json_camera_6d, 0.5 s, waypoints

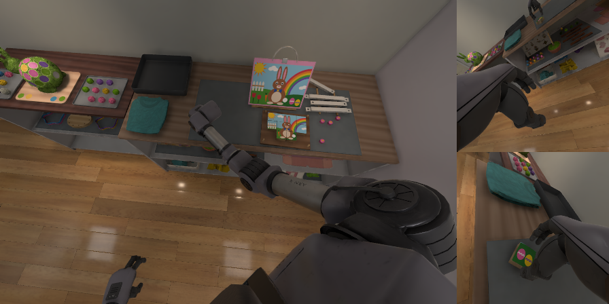R -157 -151 885, 0 36 93, -69 -67 26, 61, tips 15 9 124, 24 84 125, 5 85 125, -11 40 66, -27 38 59. L -320 443 612, 0 36 93, 13 92 -36, 60, tips 15 -9 124, 24 -84 126, 5 -84 126, -11 -40 66, -27 -38 59. Base. Head -39 69. Camera 828, 0 -36 -93
{"right": {"position": [-0.157, -0.151, 0.885], "rotation": [-0.724, 0.642, -0.254, -0.690, -0.674, 0.262], "gripper": 0.061, "thumb": [0.015, 0.009, 0.124], "index": [0.024, 0.084, 0.125], "middle": [0.005, 0.085, 0.125], "ring": [-0.011, 0.040, 0.066], "little": [-0.027, 0.038, 0.059]}, "left": {"position": [-0.320, 0.443, 0.612], "rotation": [0.991, -0.124, 0.047, 0.133, 0.923, -0.362], "gripper": 0.060, "thumb": [0.015, -0.009, 0.124], "index": [0.024, -0.084, 0.126], "middle": [0.005, -0.084, 0.126], "ring": [-0.011, -0.040, 0.066], "little": [-0.027, -0.038, 0.059]}, "base": [0.000, 0.000, 0.000], "head": [-0.687, 1.199]}

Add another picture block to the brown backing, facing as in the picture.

{"right": {"position": [-0.157, -0.140, 0.913], "rotation": [-0.716, 0.649, -0.257, -0.698, -0.668, 0.258], "gripper": 0.061, "thumb": [0.015, 0.009, 0.124], "index": [0.024, 0.084, 0.125], "middle": [0.005, 0.085, 0.125], "ring": [-0.012, 0.041, 0.066], "little": [-0.027, 0.038, 0.059]}, "left": {"position": [-0.320, 0.443, 0.612], "rotation": [0.991, -0.124, 0.047, 0.133, 0.923, -0.362], "gripper": 0.060, "thumb": [0.015, -0.009, 0.124], "index": [0.024, -0.084, 0.126], "middle": [0.005, -0.084, 0.126], "ring": [-0.011, -0.040, 0.066], "little": [-0.027, -0.038, 0.059]}, "base": [0.000, 0.000, 0.000], "head": [-0.687, 1.199]}
